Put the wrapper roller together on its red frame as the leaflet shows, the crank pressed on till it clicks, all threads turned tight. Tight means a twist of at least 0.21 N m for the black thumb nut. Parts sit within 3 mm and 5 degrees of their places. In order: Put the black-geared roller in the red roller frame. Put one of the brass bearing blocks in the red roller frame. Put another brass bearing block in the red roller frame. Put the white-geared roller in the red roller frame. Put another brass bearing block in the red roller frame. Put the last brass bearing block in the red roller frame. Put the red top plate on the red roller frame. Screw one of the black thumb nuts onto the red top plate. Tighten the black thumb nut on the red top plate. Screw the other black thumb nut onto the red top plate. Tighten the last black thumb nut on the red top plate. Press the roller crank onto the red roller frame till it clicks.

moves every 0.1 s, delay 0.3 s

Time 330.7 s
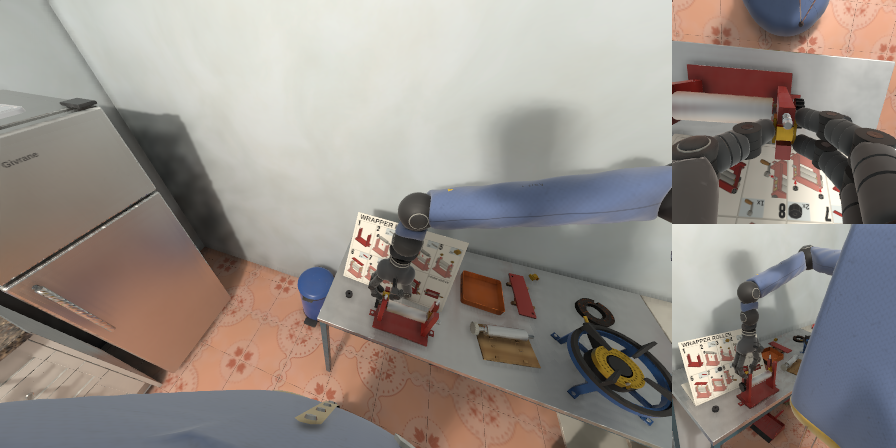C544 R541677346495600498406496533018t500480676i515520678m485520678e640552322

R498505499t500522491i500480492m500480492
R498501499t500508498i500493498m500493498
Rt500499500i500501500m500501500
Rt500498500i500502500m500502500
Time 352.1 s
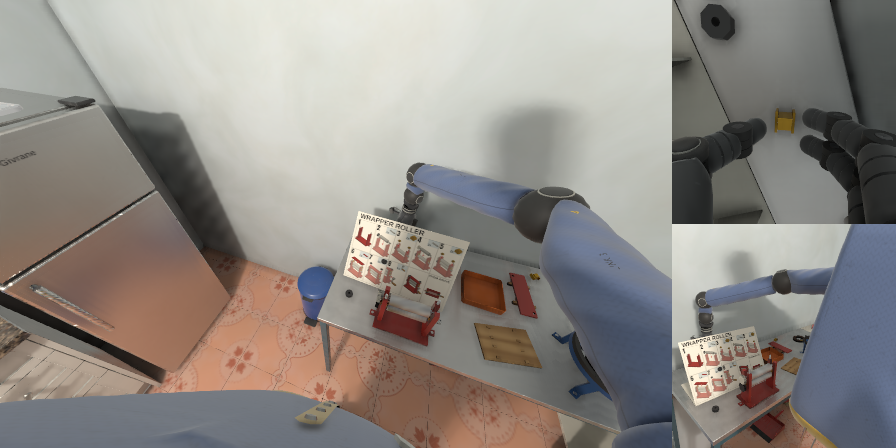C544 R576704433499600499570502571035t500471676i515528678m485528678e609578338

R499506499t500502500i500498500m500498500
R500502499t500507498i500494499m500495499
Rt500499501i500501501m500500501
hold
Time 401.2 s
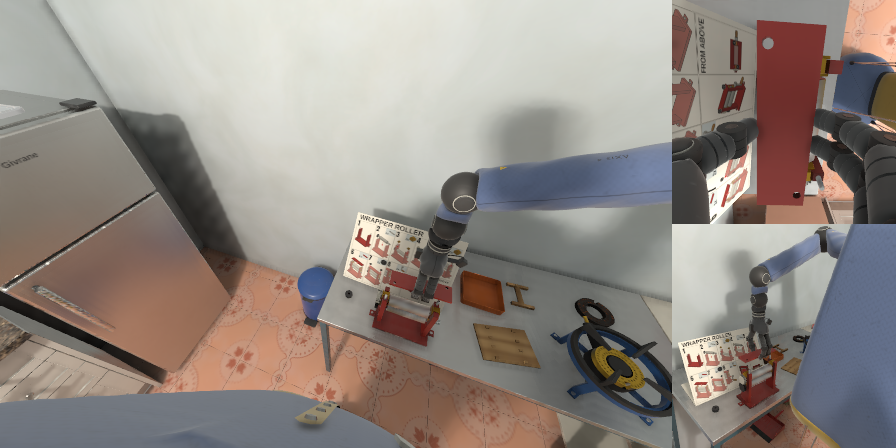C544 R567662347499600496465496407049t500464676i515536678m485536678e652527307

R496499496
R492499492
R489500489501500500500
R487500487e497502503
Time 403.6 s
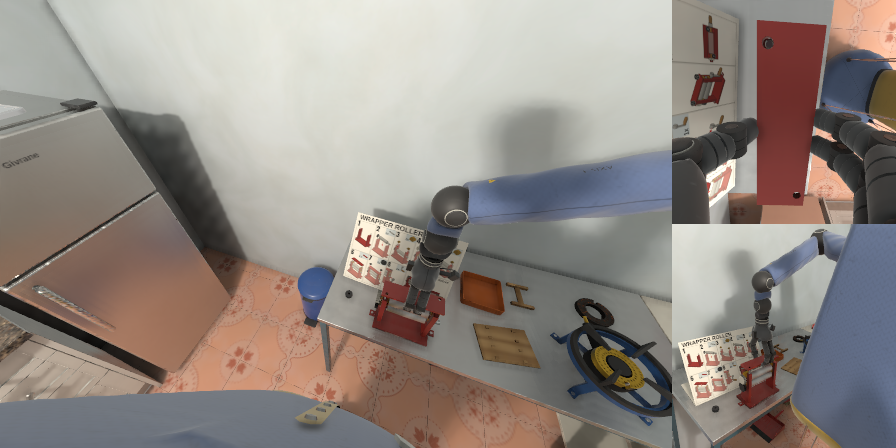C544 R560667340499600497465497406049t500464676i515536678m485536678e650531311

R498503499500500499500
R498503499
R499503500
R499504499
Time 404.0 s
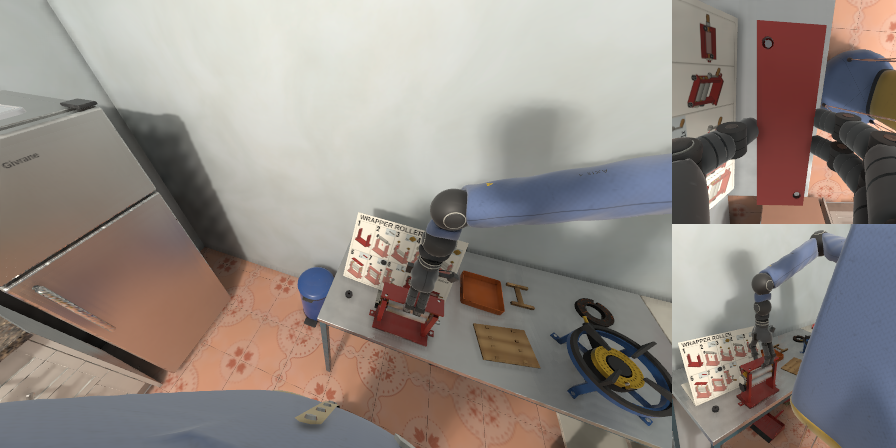C544 R560669340499600497465497406049t500464676i515536678m485536678e650532311

R499504499
R499503499
R499503500
R498503499
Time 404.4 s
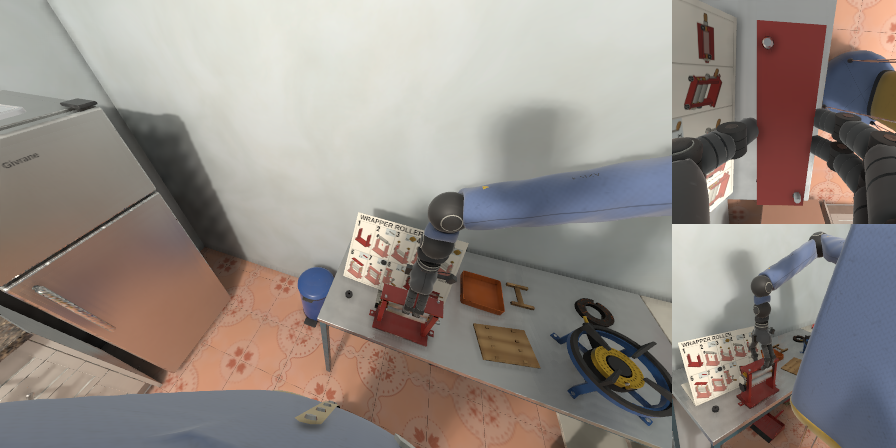C544 R560671339500600497465497406049t500464676i515536678m485536678e649534312

R498502499
R499498499
hold
hold
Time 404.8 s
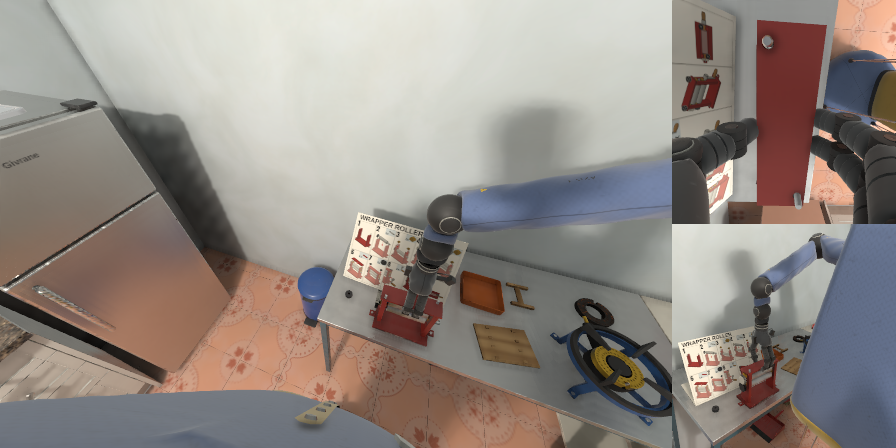C544 R560672340500600497465497406049t500465676i515536678m485536678e649535312

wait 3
R498499499t500520494i500483496m500483496
Rt500504500i500497500m500497500
Rt500499500i500501500m500501500
Rt500498500i500503500m500503500
Rt500497500i500503500m500503500
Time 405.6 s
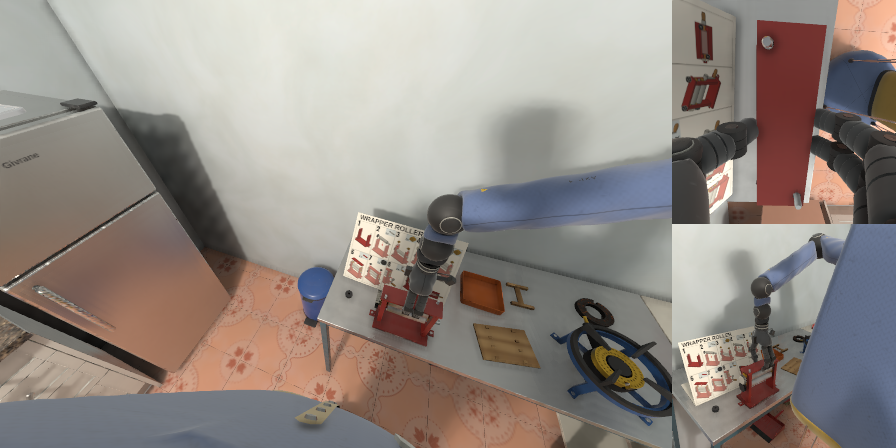C544 R560672340500600497465497406051t500463676i515537678m485537678e649535312

Rt500494500i500505500m500506500
Rt500493500i500505500
Rt500495500i500503500m500503500
hold
hold
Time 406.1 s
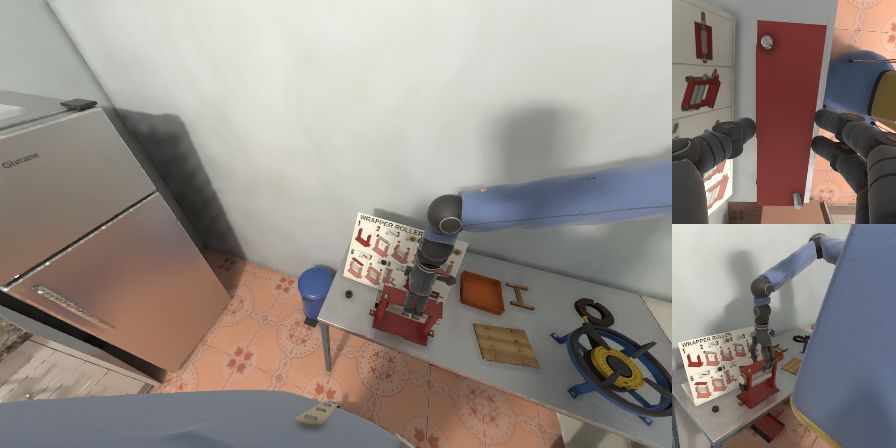C544 R560672340500600497465497406060t500459676i515541678m485541678e649535312

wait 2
R499494500
R499488500
R498480499
R496474500501499500500t500504500i500496500m500496500
R486473506504494500500t500512500i500488500m500488500
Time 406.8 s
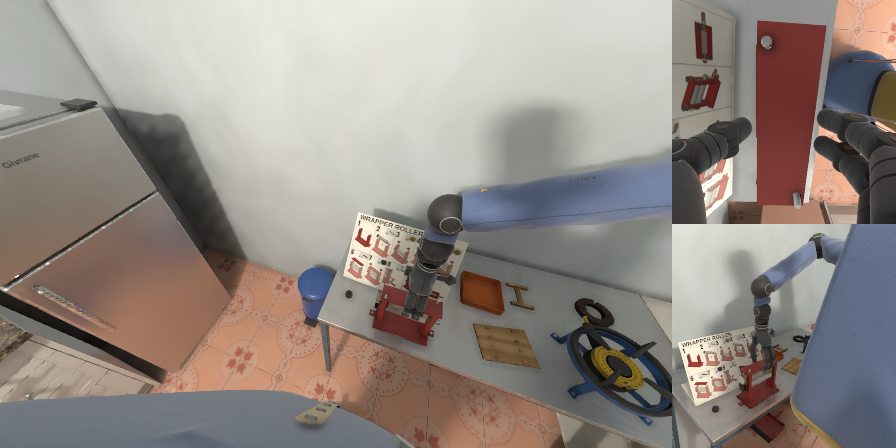C544 R560672340500600497465497406065t500455676i515543678m485543678e650535312

R475477512507488499500i500488500e486482510
R463484519511481498500t500503500i500497500m500497500e475486520
R457492523513477498500t500514497i500489498m500489498e473495523
R455497523513475498500t500503499i500497499m500497499e470500524
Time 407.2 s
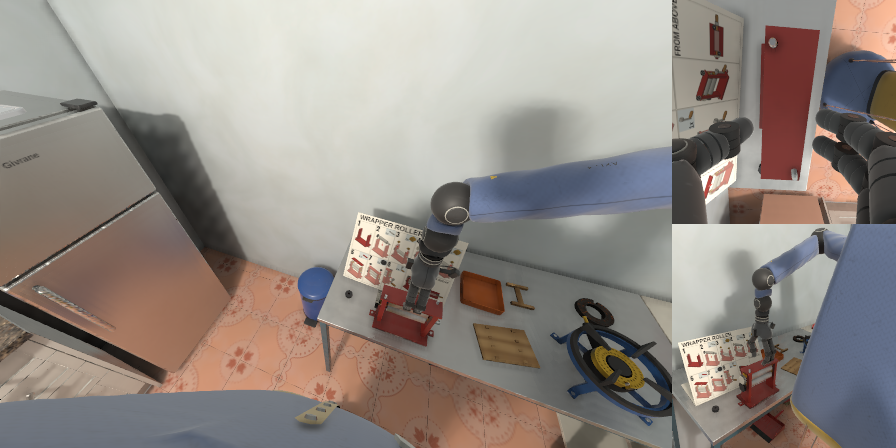C544 R558662341500600500468500405058t500459676i515540678m485540678e649528311

R456499523512474497500t500515496i500487497m500488497e469502524
R457502523509474497500t500496502i500502501m500501501e468504523
R457506523506475496500t500496502
R458513523504475496500
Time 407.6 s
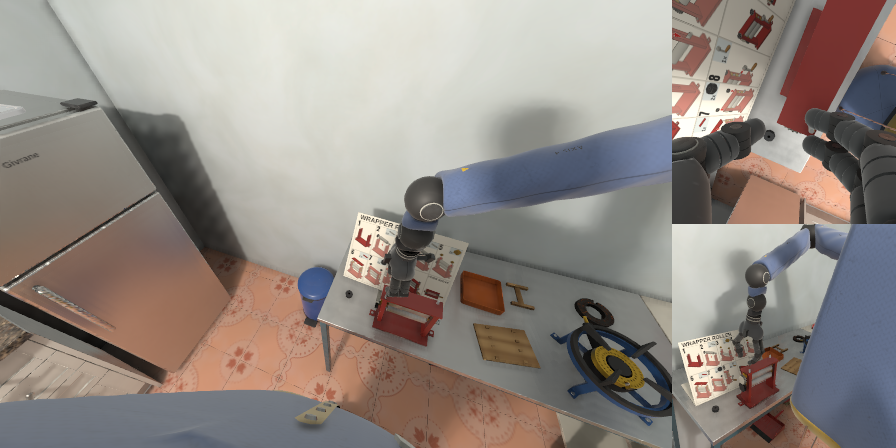C544 R539658352499598519506519402035t500471675i515528677m485529677e631524325

R461522522502475495500
R469532518500474495500e471524519
R476539514497474495500e475527516
R484545509494475495500m500501500e480529513
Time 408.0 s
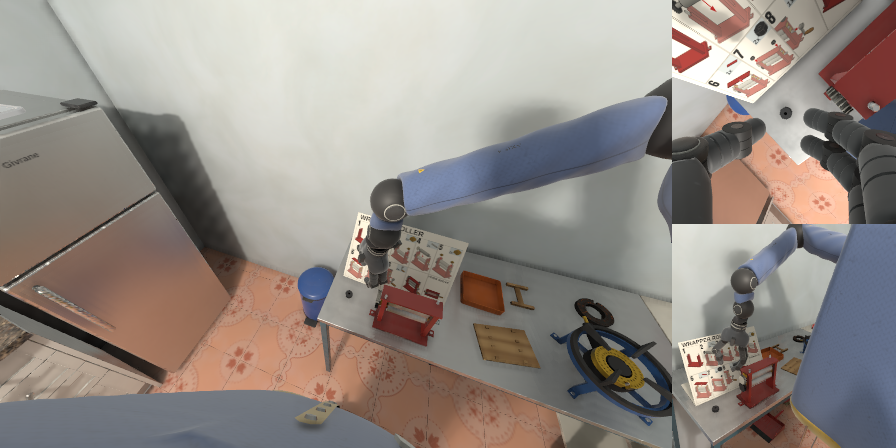C544 R521662363497597526543525413039t500469677i515530678m485530678e615529336

R491548505492475495500e482529511
R496548502490475495500e479528511
R498547501489476495500
R498539501491481497500
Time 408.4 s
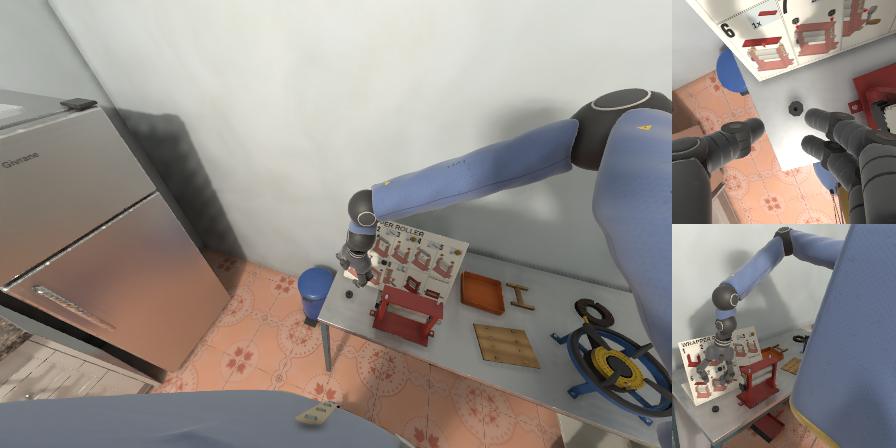C544 R512678368496598519572516432039t500468677i515530678m485530678e607537341

R498527500493487498500
R500512499
hold
hold
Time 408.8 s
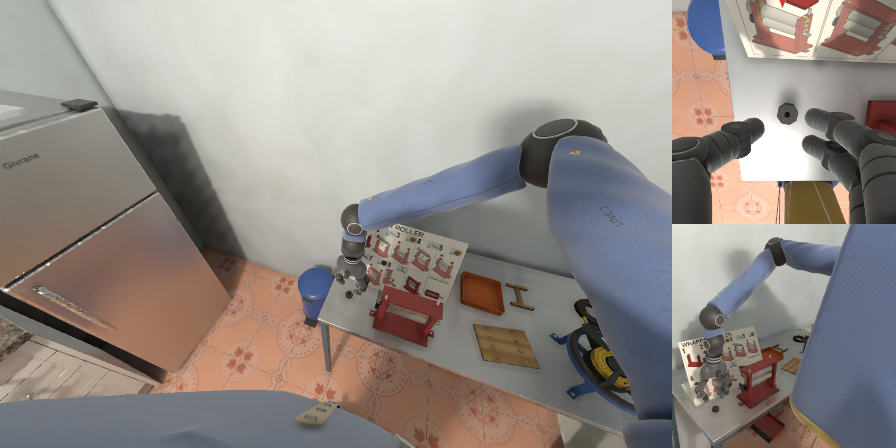C544 R511700368499600502592501462040t500468677i515530678m485531678e595550345

hold
R498503500500504500500
R498508500500509500500
R498511499500513500500
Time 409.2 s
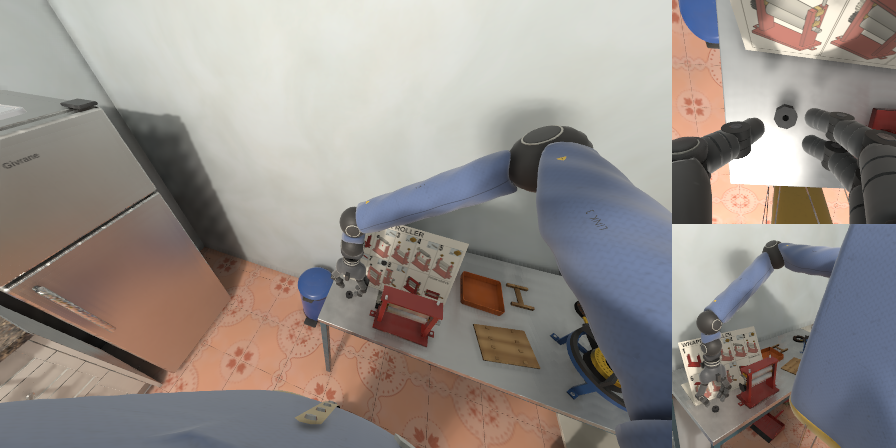C544 R512702368500600500593500464040t500468677i515530678m485531678e595551346

R498512499500514500500
R499515499500510500500
R499516499500505500500t500502500i500498500m500498500
R498513499t500505499i500496499m500496499
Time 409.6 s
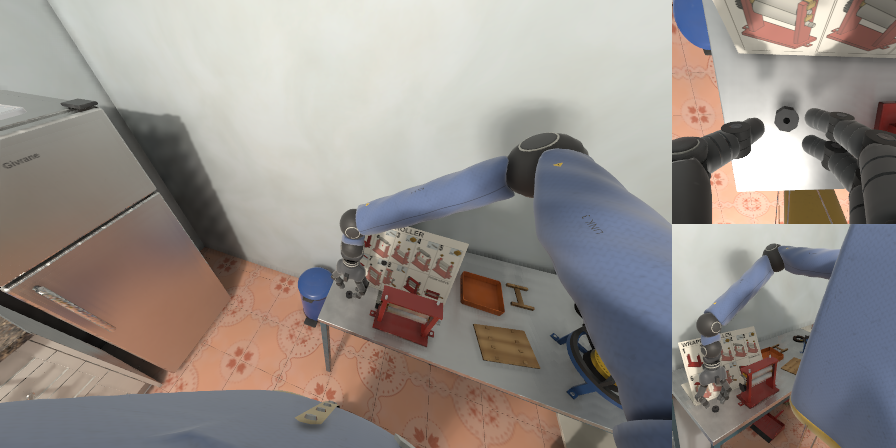C544 R511706368500600500587500451040t500468677i515530678m485531678e596557345

R498508500t500502500i500498500m500498500
Rt500506498i500495499m500495499
R499501499t500499500i500500501m500500501
Rt500503500i500497500m500497500
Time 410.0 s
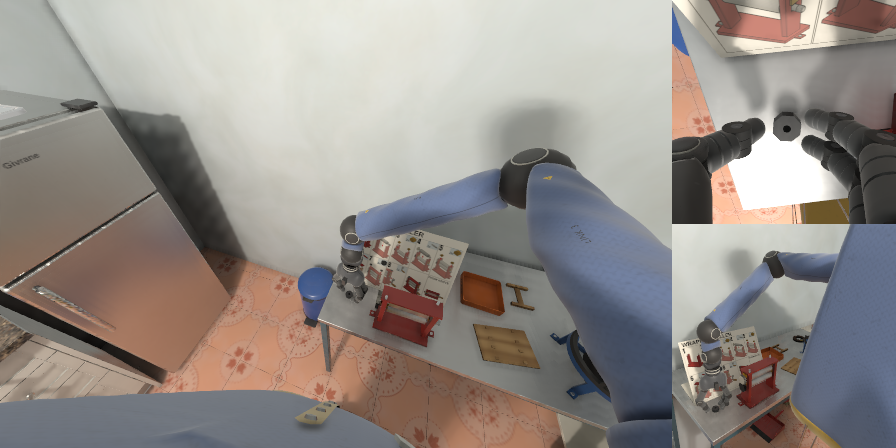C544 R511713368500600500584500445035t500471676i515528678m485528678e595562345

Rt500508501i500491500m500490500
Rt500506499i500494499m500495499
Rt500501500i500498500m500498500
Rt500505498i500497499m500497499
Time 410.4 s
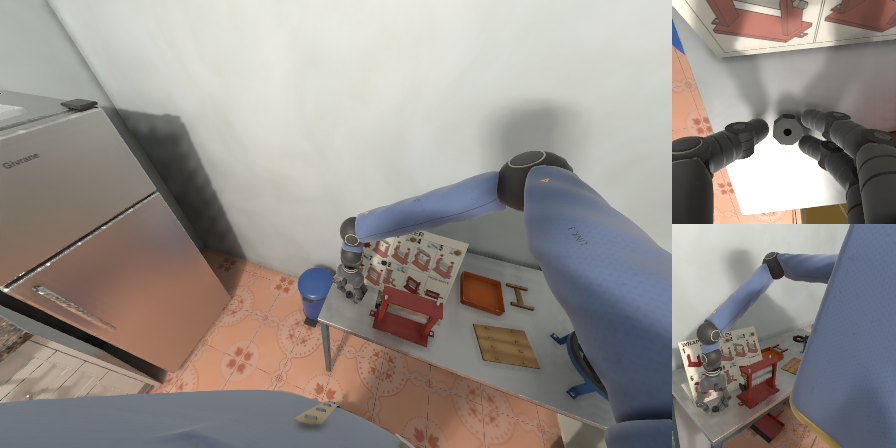C544 R511713368500600500584500445032t500473676i515527678m485527678e595562345

Rt500517494i500487496m500487496
Rt500529487i500478491m500478491
Rt500531485i500475489m500475490
Ri500475489
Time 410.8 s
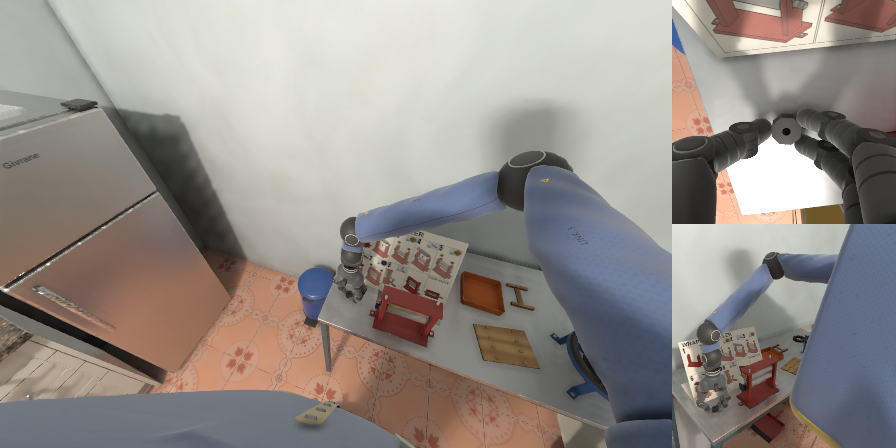C544 R511713368500600500584500445023t500477676i515522678m485522678e595562345

hold
hold
R499487499502498500500
R499474499504495500500e504476500
R499461499510487501500
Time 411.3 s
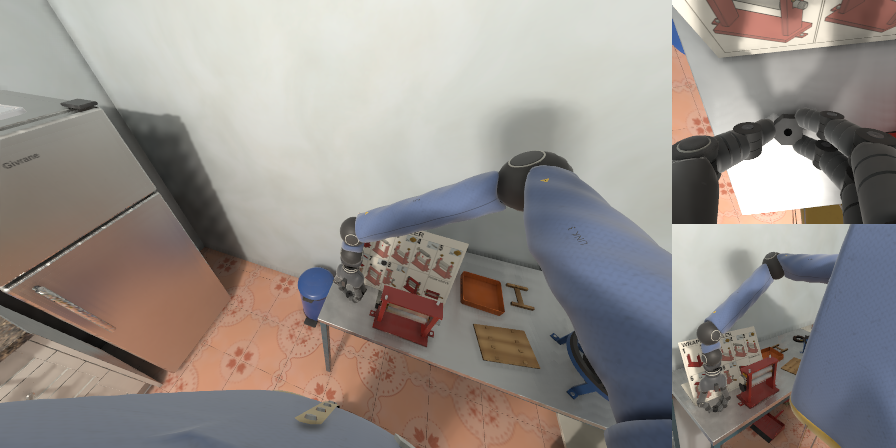C544 R511713368500600500584500445017t500481675i515520677m485520677e595562345

R500451497515480501500
R502446495516477499500
R504447493514476497500
R507450490510477495500
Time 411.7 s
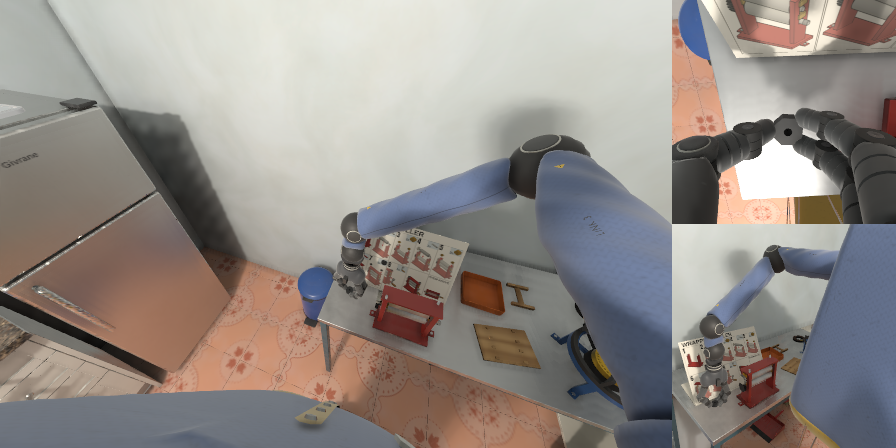C544 R511703368498600508589505454017t500481675i515520677m485520677e597552345

R512452486507477493500e508451488
R518456481503477492500e510452485
R524462476499477491500e516454481
R530469471494477491500
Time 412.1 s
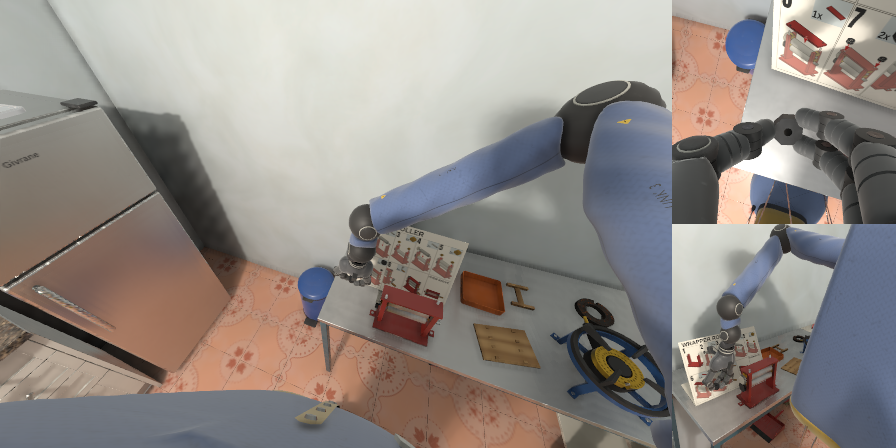C544 R513680366495596528599508490017t500481675i515520677m485520677e603530341

R533475468489477491500
R534481468485477491500
R533485469483478492500e519477481
R526491474486483495500e514486486
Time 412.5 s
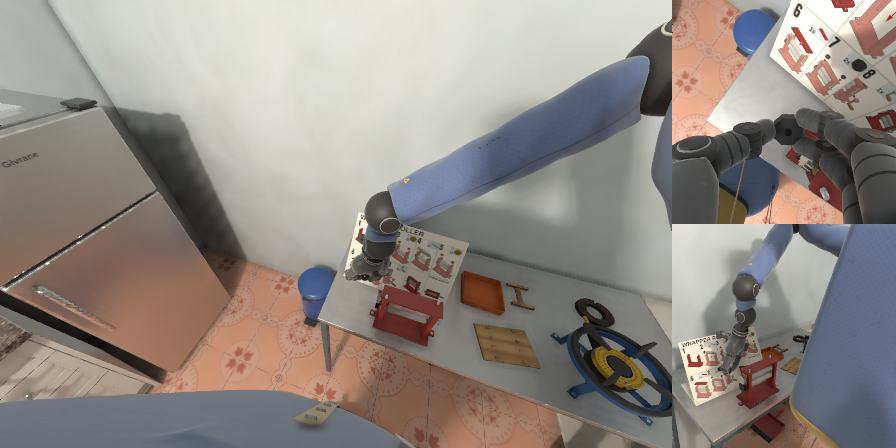C544 R526661354498597525595494529017t500481675i515520677m485520677e611506331

R517498482490489497500e511495492
R508501491494495498500
R502500497497499499500
hold
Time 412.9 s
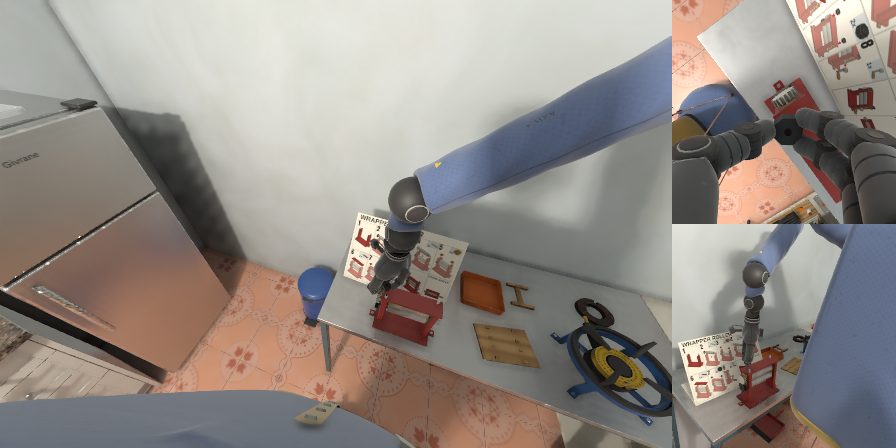C544 R539657341503600505582495557017t500481675i515520677m485520677e617499325

hold
R498500500
R497502501
R496503501499500500500
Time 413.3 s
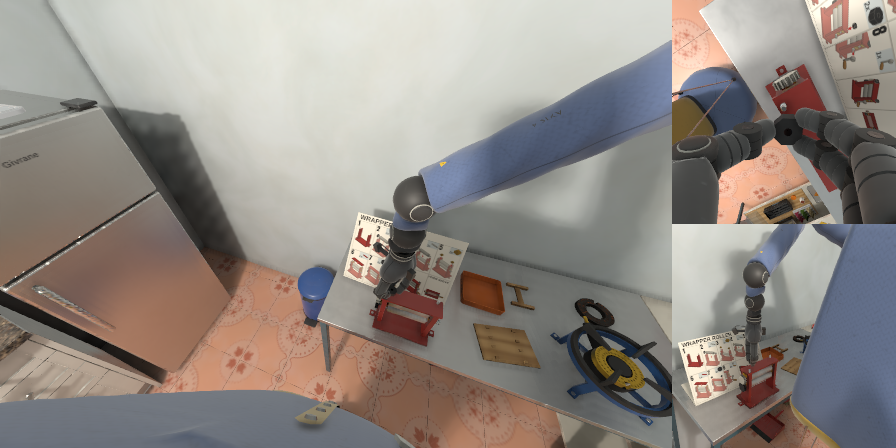C544 R541657340504600502580496559017t500481675i515520677m485520677e617499325

R496503501
R496502502
R496502502
R496503501499500500500
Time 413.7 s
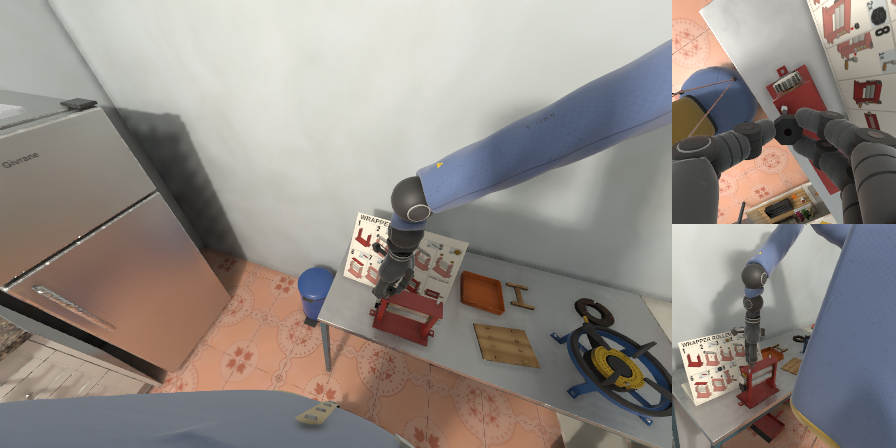C544 R540658340503600501580497559017t500481675i515520677m485520677e617500326

R496504500
R496504501
R497503501t500528486i500475489
R498503500
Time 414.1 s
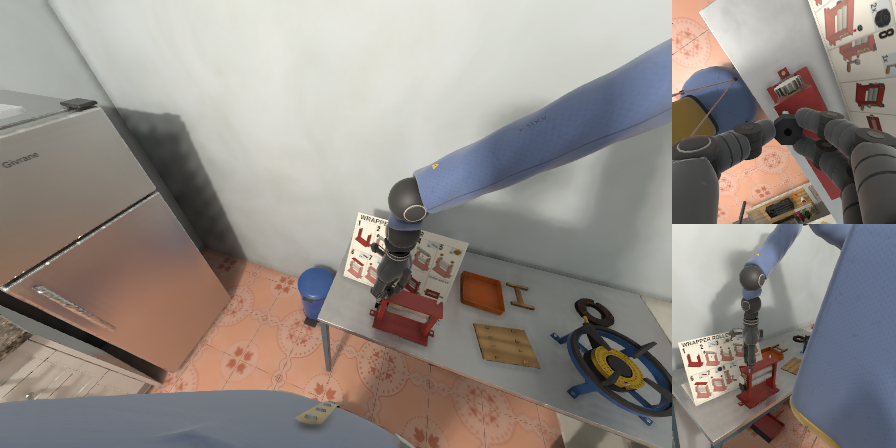C544 R539660341503600500580498559017t500481675i515520677m485520677e616502327

R498504499
R499504499
R499503499
R498503499
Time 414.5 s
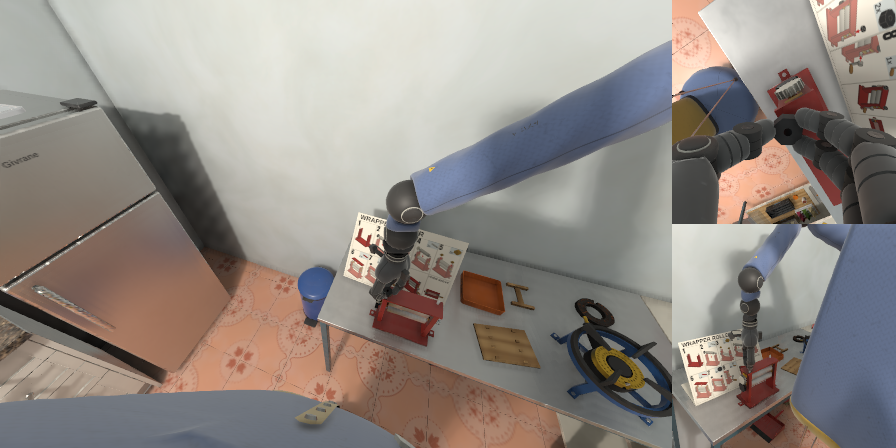C544 R538662342503600499580498559017t500481675i515520677m485520677e615504328

R498504499
R499504499
R499504500
R498504500
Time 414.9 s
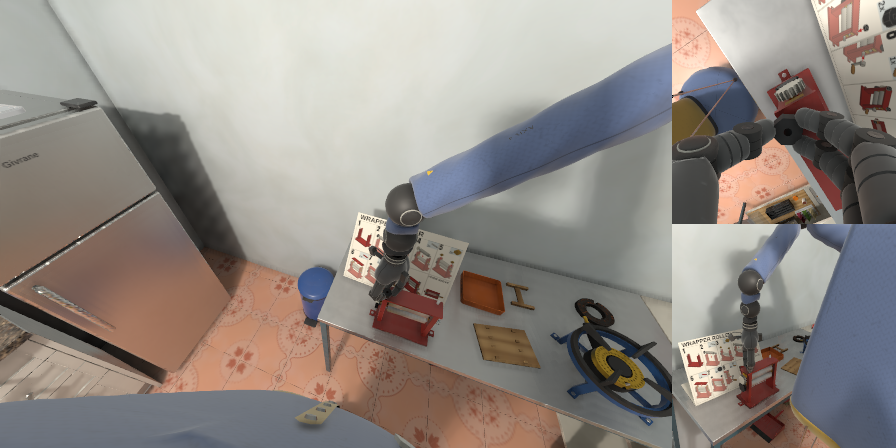C544 R538664342503600500580498559017t500481675i515520677m485520677e615506329

R498504499
R498503500
hold
hold
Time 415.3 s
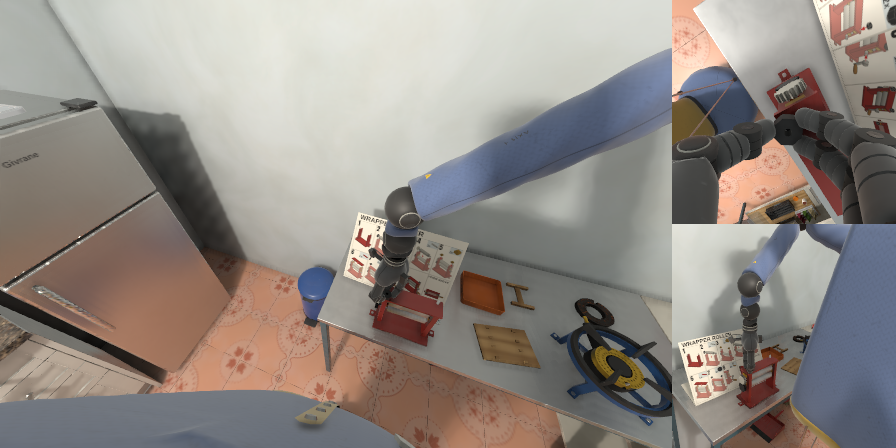C544 R539666341503600499580498559017t500481675i515520677m485520677e615507330

R498502501499521500500e505507500
R498502501500542500500m500475490
R498501501500550500500
R499501501500551501500e516516496
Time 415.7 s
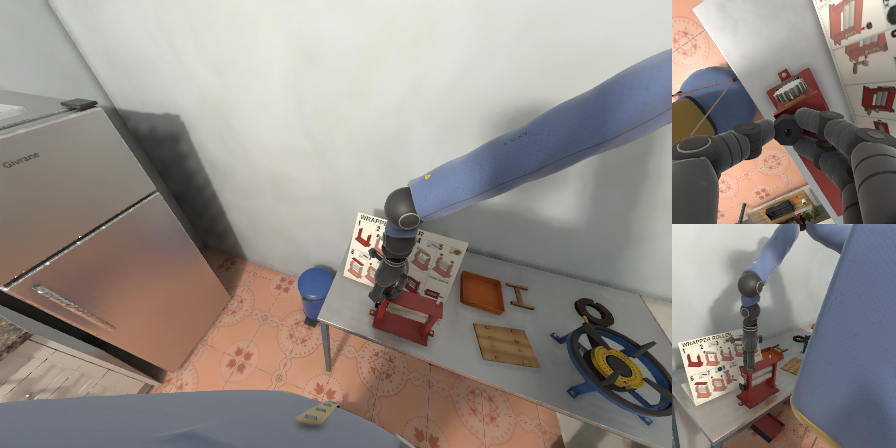C544 R539666342504600499583497556017t500481675i515520677m485520677e615508330

R499501501501551501500
R499500501501550500500
R499500501500550500500e514515496
R499500500500550500500
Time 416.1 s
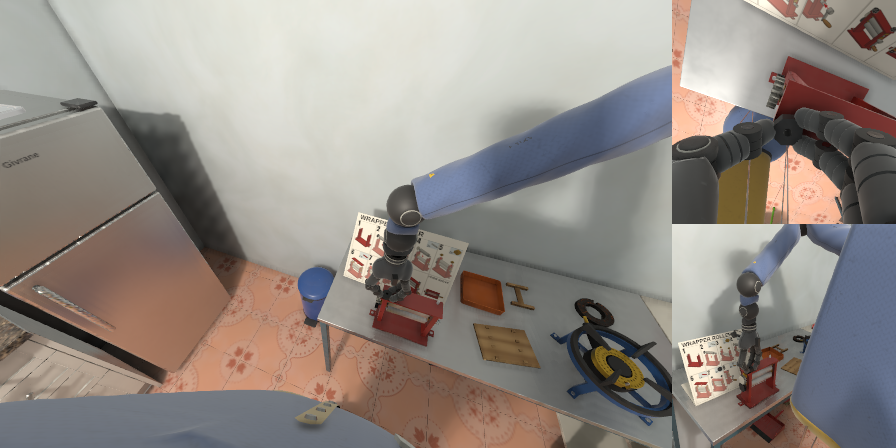C544 R539666342501600498597498476017t500481675i515520677m485520677e621514329

R500499500501549500500
R500499500501548499500e513513496
R500499499501548499500
R500499499501548499500e511511496
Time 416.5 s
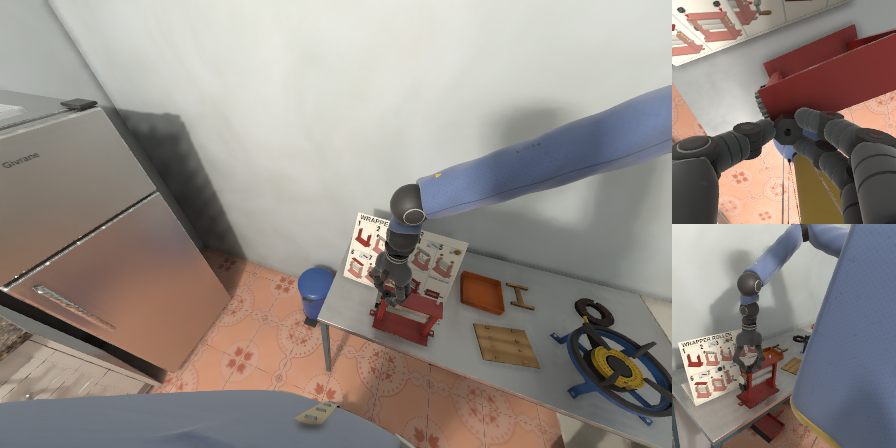C544 R539666343499600498555498416017t500481675i515520677m485520677e627520327

R500498499500547500500
R500498499500548499500e508510497
R500498499501548499500
R500498499501547499500e507509497
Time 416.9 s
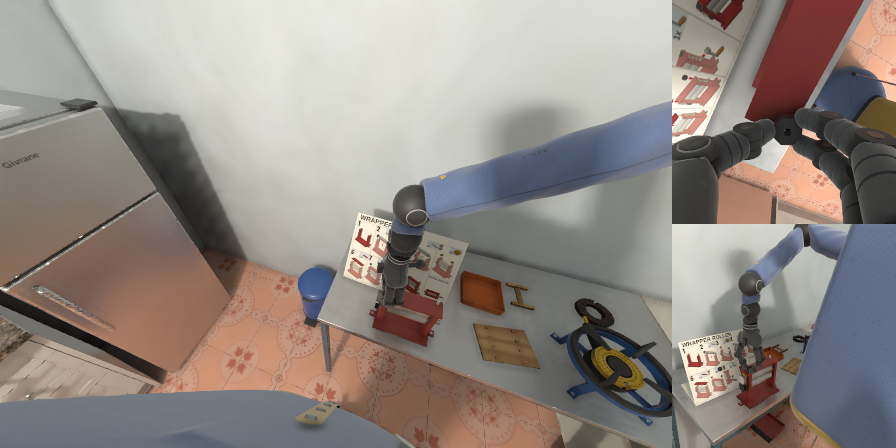C544 R540666343499600499494499400017t500480675i515520677m485520677e629523326

R500497498500548499500
R499497498500548499500
R499497499500547499500e506508498
R499497498500547499500
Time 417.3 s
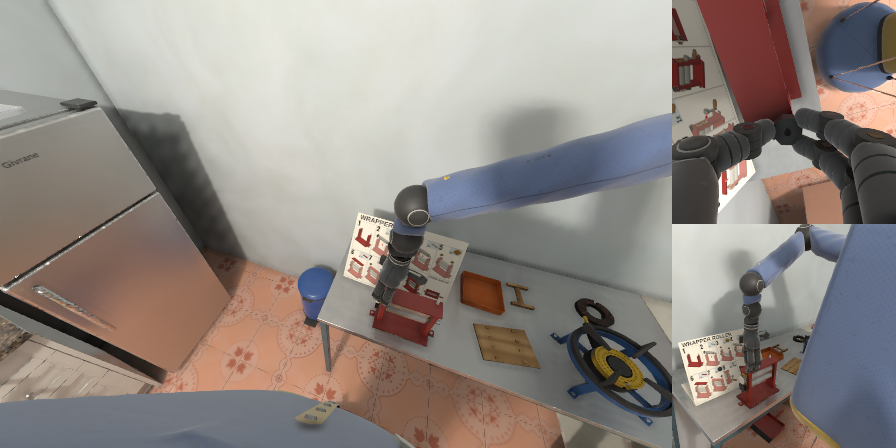C544 R540666342499600500423499436017t500480675i515520677m485520677e633529325

R499497498500548499500e505508498
R499497499500548499500
R498497499500548500500e505508497
R498497499500548500500
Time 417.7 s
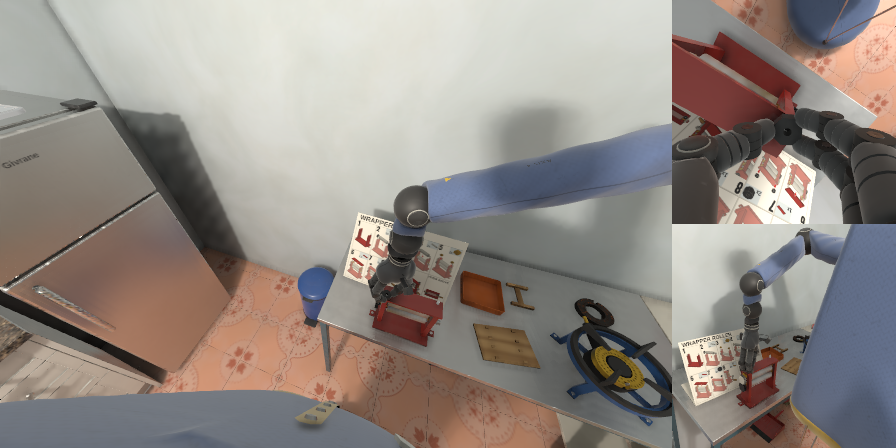C544 R540666342500600500400500494017t500480675i515520677m485520677e634532324

R498497499500548499500
R498497499500548499500t500523490i500480493m500480492e503508499
R498497499500547500500t500509497i500492498m500492498
R498497500500547500500t500499500i500501500m500501500e505507497
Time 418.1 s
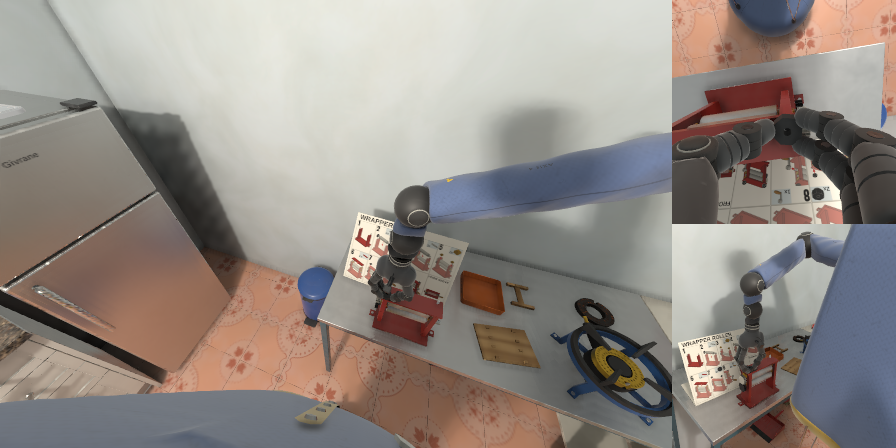C544 R540666341500600500422500562017t500480675i515520677m485520677e636536324

R499498500499533500500t500498500i500502500m500502500
R499498500500514500500t500498499i500503499m500503499
Rt500497499i500504499m500504499
R499498499500500499500t500495500i500506500m500505501
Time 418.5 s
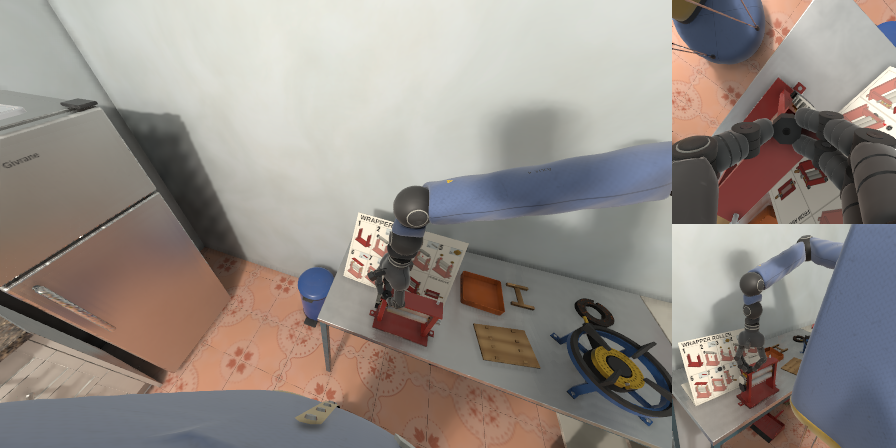C544 R540666341500600500483500598022t500477676i515521678m485521678e637540324

Rt500494501i500506501m500505501
Rt500496501
R498499499500485500500i500502500
R499499499500466500500e500495499
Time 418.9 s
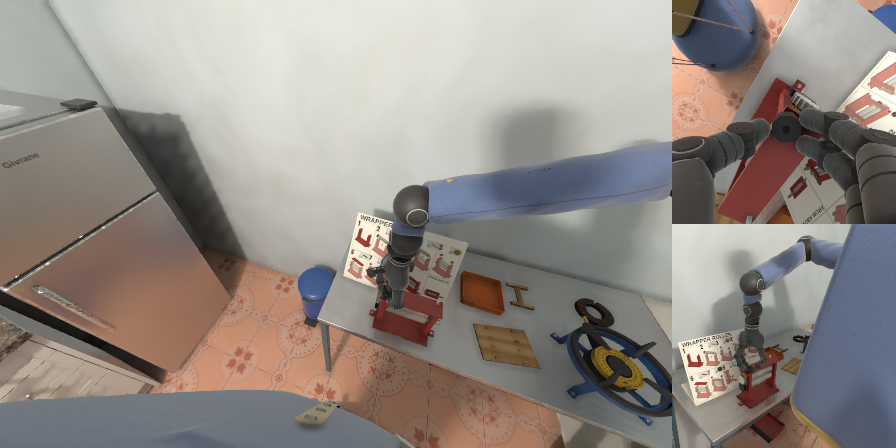C544 R540666341500600500486500599031t500472676i515527677m485526678e637540324

R500499500500455500500m500501500
R499499500500452500500e500492499
R499500500500452500500
R500499501500453500500i500500501e500492499
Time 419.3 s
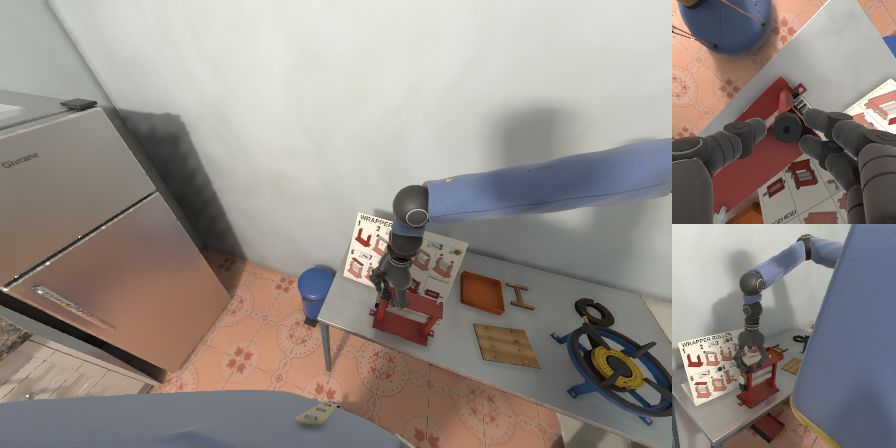C544 R540666341500600500454500589035t500471677i515528678m485527678e636538324

R500499501500453500500
R499499500500452500500e500491499
R498499500500452500500i500499500
R498498501500452500500e498491500
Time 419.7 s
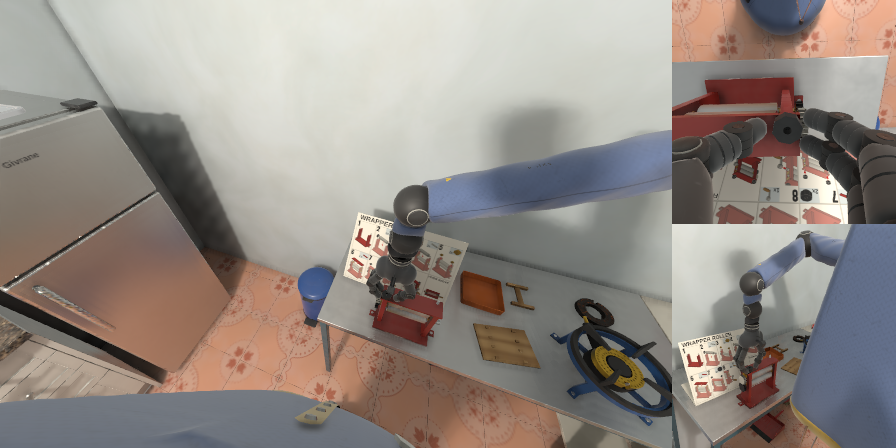C544 R540666342500600500406500535035t500471677i515529678m485528678e635535324

R498499501500452500500
R498499500500452500500e497491500
R498499500500452500500
R498498500500452500500e497490500
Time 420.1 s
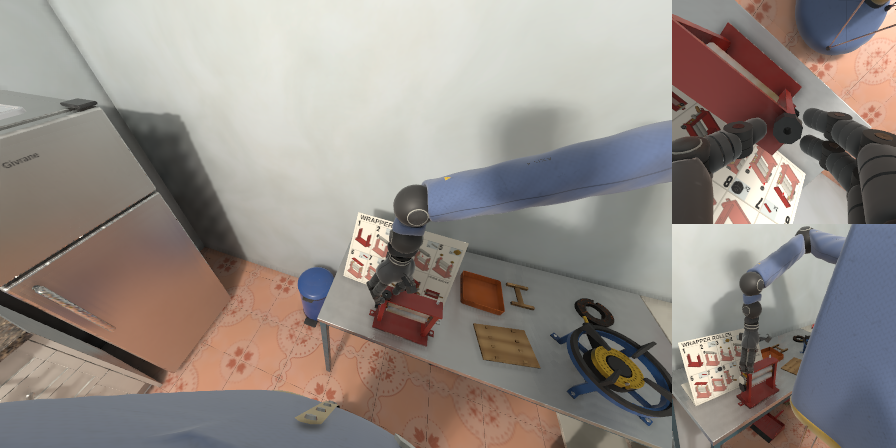C544 R540666342500600500411500455035t500471677i515528678m485528678e633530325

R498499500500452500500
R497499500500453500500e496491501
R497499500500453500500
R497498500500452500500e495490501
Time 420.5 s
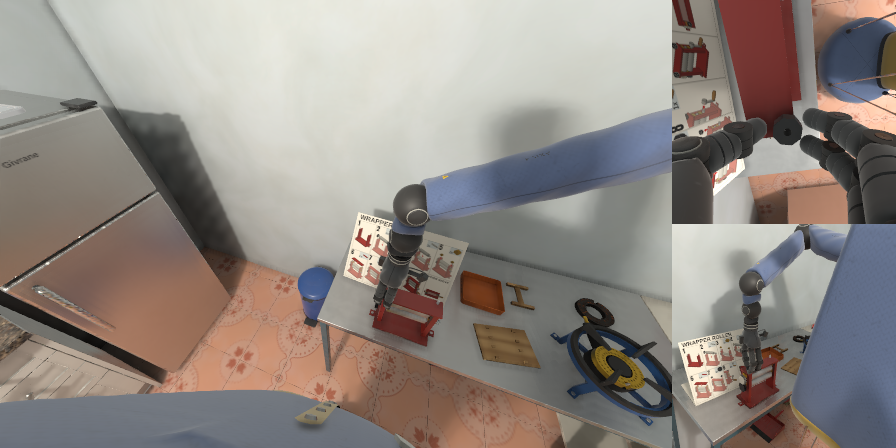C544 R540666343500600500464500407035t500471677i515528678m485528678e631525326

R497499499500452500500
R498499498500452500500e496491500
R498499498500452500500
R498498499500452500500e495490500
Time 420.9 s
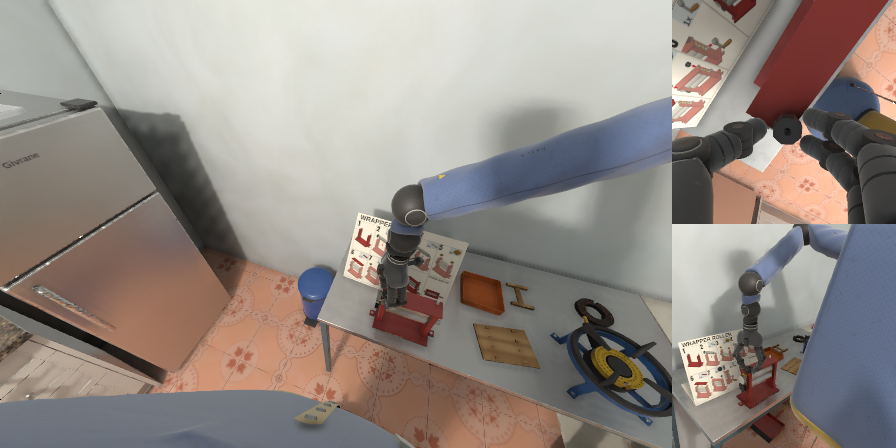C544 R539666343500600500526500403035t500471677i515528678m485528678e628522326

R498499498500452501500
R498499498500453501500e496490499
R498499498500452500500
R498499498500452500500
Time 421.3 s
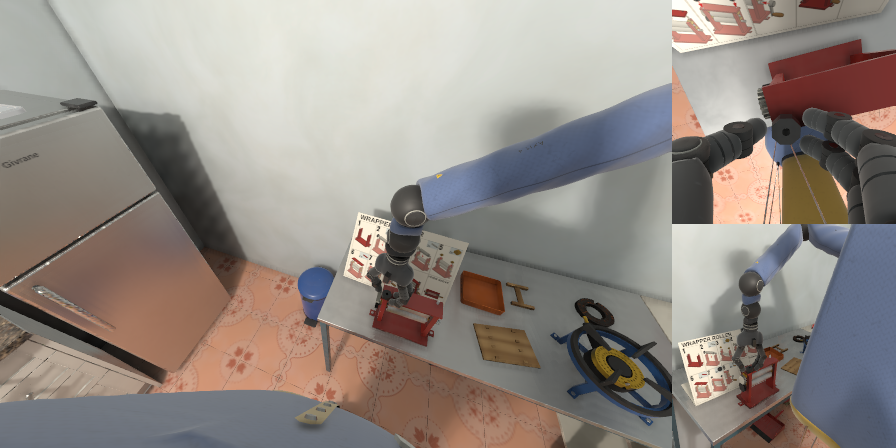C544 R539666342500600500589500454035t500471677i515528678m485528678e625516327

R499499498500453500500e494492500
R499498499500452500500
R499499498500452500500t500505500i500495500m500495500e494490500
R499499498500452500500t500508500i500492500m500492500
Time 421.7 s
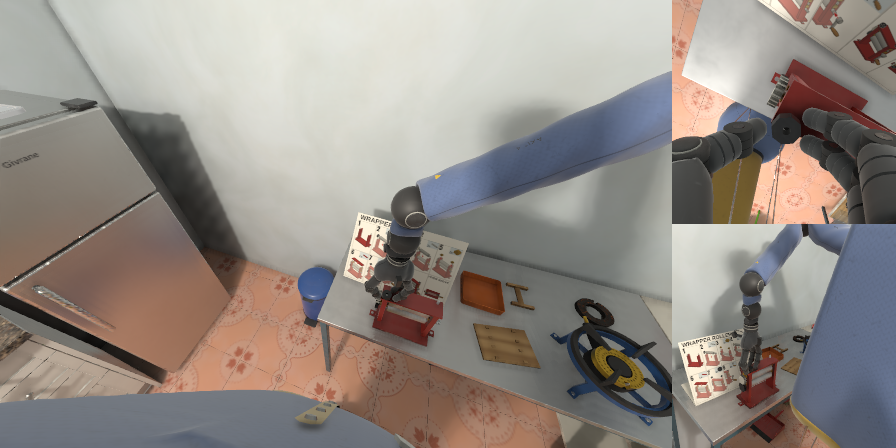C544 R539666342500600500597500524035t500471677i515528678m485528678e621511328

R500498499500455500500t500509497i500493498m500493498e495490499
R500499499499471500500t500504500i500495500m500496500
R499499499500489500500t500499500i500499500m500496500
R499499499500498500500t500506499i500495499m500497500
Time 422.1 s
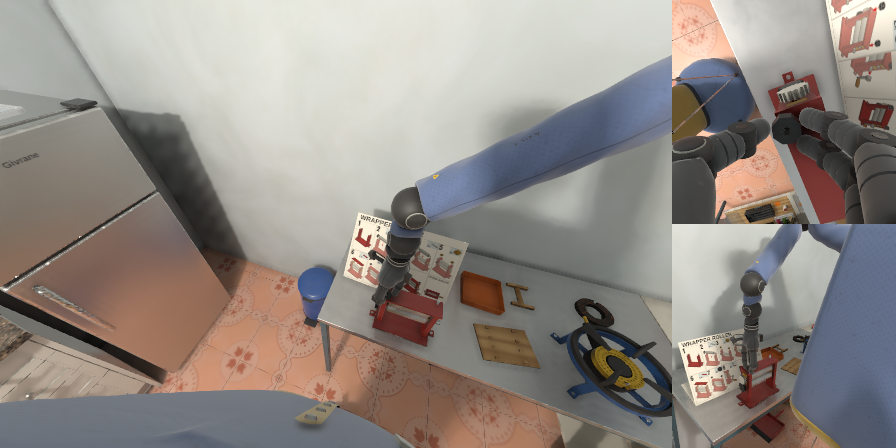C544 R539666341500600500563500577025t500476677i515523678m485523678e618508328

Rt500519492i500486494m500487495
R498499499500503500500t500530486i500477490m500479491
R498499500500519500500t500530484i500476489m500478490
R498499500500537500500t500530485i500475490m500477491e508509499
